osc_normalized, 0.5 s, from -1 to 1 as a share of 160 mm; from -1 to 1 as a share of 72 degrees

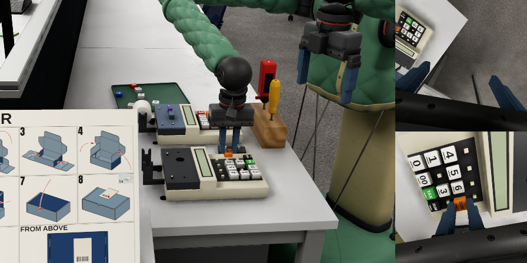R 704 166 77, 0 0 -100, 91 -42 0, 21. L 715 466 354, 0 0 -100, 0 100 0, 110. Base. Camera 1479 1145 711, -51 -74 -43, -84 55 5

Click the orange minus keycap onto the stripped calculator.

[-0.003, -0.014, -0.140, 0.000, 0.000, 0.000, 1.00, 0.000, 0.000, 0.000, 0.000, 0.000, 0.000, -1.00, 0.000, 0.000, 0.000]
